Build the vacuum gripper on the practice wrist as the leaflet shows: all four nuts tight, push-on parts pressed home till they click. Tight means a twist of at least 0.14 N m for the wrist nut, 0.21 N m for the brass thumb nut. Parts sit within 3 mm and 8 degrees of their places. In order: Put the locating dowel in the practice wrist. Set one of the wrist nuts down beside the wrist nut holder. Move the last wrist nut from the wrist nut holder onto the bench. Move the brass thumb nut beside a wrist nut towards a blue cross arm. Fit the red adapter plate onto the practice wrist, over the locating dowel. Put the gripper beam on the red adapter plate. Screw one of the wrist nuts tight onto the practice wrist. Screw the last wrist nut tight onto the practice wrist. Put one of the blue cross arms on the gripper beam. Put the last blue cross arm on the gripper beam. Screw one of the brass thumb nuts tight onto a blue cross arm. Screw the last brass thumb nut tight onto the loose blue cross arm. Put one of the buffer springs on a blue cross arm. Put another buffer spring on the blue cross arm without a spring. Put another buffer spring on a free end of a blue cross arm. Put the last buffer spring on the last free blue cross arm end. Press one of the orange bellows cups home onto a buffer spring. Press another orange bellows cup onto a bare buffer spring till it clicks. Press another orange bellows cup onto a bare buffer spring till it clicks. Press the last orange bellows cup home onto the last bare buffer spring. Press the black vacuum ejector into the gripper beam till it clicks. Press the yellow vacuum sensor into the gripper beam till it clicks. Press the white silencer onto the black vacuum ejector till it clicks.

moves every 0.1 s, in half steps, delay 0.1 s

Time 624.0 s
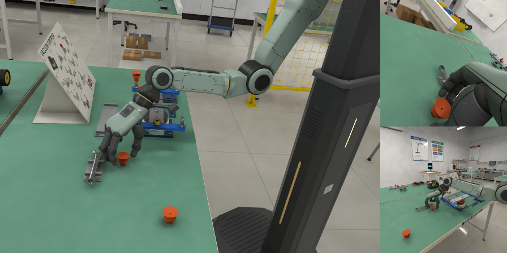C528 R463645469497600497426495432052t519520649i531592650m508592649r486549580e563591528

Rt500504500i500494500m500496500
Rt500504500i500494500m500496500
Ri500494500m500496500
Rt500504500i500494500m500496500
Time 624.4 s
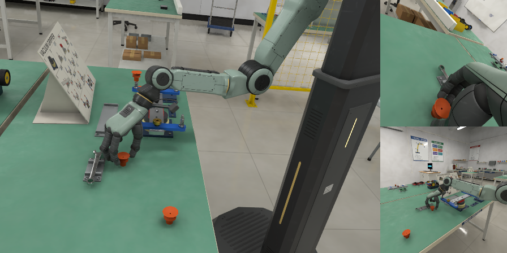C528 R463645469497600497426495432039t520526649i531583650m508586649r486549580e563591528

Rt500504500i500494500m500496500
Rt500504500i500494500m500496500
Rt500504500i500494500m500496500
Rt500504500i500494500m500496500
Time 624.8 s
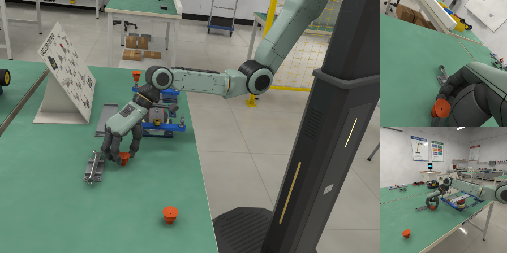C528 R463645469497600497426495432030t520530649i531577650m508582649r486549580e563591528

Rt500499500i500499500m500496501
Rt500499500m500496500
Rm500495500
Rm500495500
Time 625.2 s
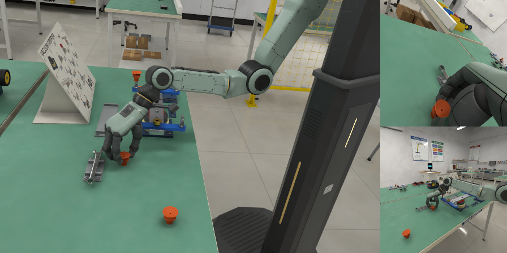C528 R463645469497600497426495432028t519529649i531576651m508577650r486549580e563591528

Rm500495500
Rt500505499i500497499m500500499
Rt500509499i499495499m500499499r500500498
Rt501512497i499494498m500498498r500500496
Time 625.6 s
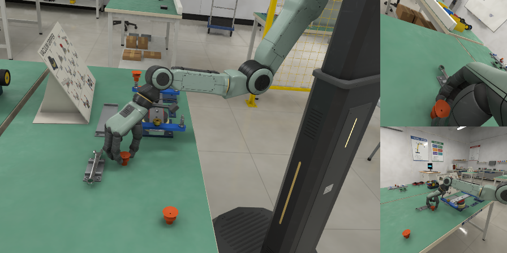C528 R463645469497600497426495432026t519530649i531575650m508574650r486549580e563591528

R500492500t501508499i499496499
R500486500r500500496
R500490500r500500497
Rr500500497
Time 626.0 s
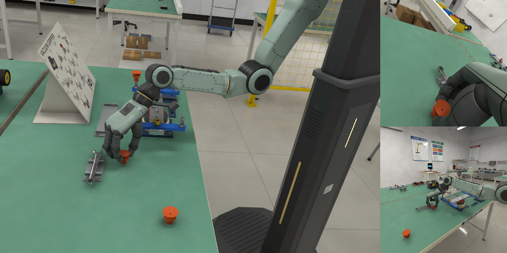C528 R463643469497600497426495433023t519532649i531574650m508574649r486549574e563591528

Ri500496499r500501497
hold
R501494502r500501497
R501476502500504500500
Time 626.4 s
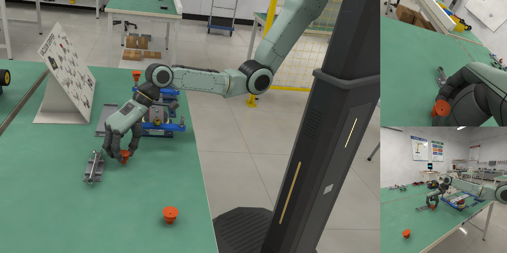C528 R463643469497600497426495432022t519533649i531574650m508574649r486550572e563591528

R501456502501512502500i499496499r500501497
R502434503501518502500
R501418509500520500500
R500412519500522500500t501507498i499495499m500497499r500501499
